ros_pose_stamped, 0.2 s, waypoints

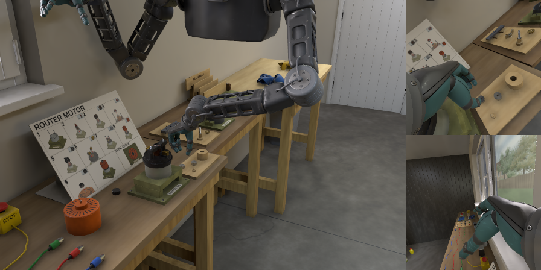R 475 -318 1425, 56 55 -62, 83 -40 39, 96, tips 15 -12 123, 21 106 124, 4 106 125, -13 107 122. L 233 -76 926, -4 2 -100, 24 97 1, 34, tips 15 -22 124, 23 -72 125, 6 -71 125, -10 -40 66. Base. Camera 1327 596 1548, -81 -43 -40, -47 88 -1
right_pose: {position: {x: 0.4750, y: -0.3179, z: 1.4254}, orientation: {x: -0.715, y: -0.545, z: -0.433, w: 0.055}}
right_gripper: {position: 0.0960}
right_thumb: {thumb_x: 0.0150, thumb_y: -0.0120, thumb_z: 0.1231}
right_index: {index_x: 0.0211, index_y: 0.1057, index_z: 0.1242}
right_middle: {middle_x: 0.0040, middle_y: 0.1063, middle_z: 0.1253}
right_ring: {ring_x: -0.0125, ring_y: 0.1067, ring_z: 0.1216}
left_pose: {position: {x: 0.2332, y: -0.0764, z: 0.9262}, orientation: {x: -0.122, y: -0.992, z: -0.007, w: 0.023}}
left_gripper: {position: 0.0344}
left_thumb: {thumb_x: 0.0151, thumb_y: -0.0221, thumb_z: 0.1242}
left_index: {index_x: 0.0233, index_y: -0.0717, index_z: 0.1252}
left_middle: {middle_x: 0.0058, middle_y: -0.0714, middle_z: 0.1251}
left_ring: {ring_x: -0.0098, ring_y: -0.0402, ring_z: 0.0660}
base: {forward: 0.0000, left: 0.0000, turn_left: 0.000}

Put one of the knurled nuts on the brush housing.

right_thumb: {thumb_x: 0.0149, thumb_y: -0.0120, thumb_z: 0.1231}
left_pose: {position: {x: 0.2368, y: -0.0789, z: 0.9156}, orientation: {x: -0.049, y: -0.999, z: 0.000, w: 0.010}}
left_gripper: {position: 0.0343}
left_thumb: {thumb_x: 0.0149, thumb_y: -0.0221, thumb_z: 0.1241}
left_index: {index_x: 0.0233, index_y: -0.0718, index_z: 0.1252}
left_middle: {middle_x: 0.0058, middle_y: -0.0715, middle_z: 0.1250}
left_ring: {ring_x: -0.0098, ring_y: -0.0402, ring_z: 0.0661}
